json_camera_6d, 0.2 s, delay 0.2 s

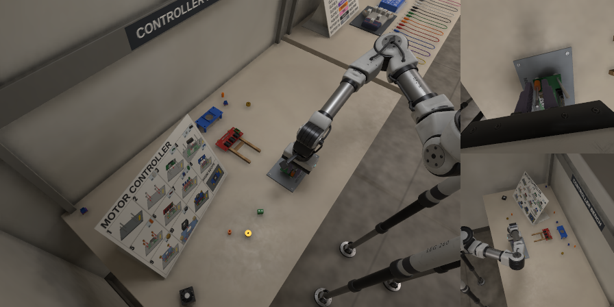R 237 70 996, -3 56 83, -78 -53 33, 19. Base. Camera 900, 2 -56 -83
{"arm": {"position": [0.237, 0.070, 0.996], "rotation": [-0.630, 0.631, -0.452, -0.776, -0.535, 0.335], "gripper": 0.019}, "base": [0.000, 0.000, 0.000]}

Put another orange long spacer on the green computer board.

{"arm": {"position": [0.237, 0.043, 0.956], "rotation": [-0.630, 0.631, -0.452, -0.776, -0.535, 0.335], "gripper": 0.028}, "base": [0.000, 0.000, 0.000]}
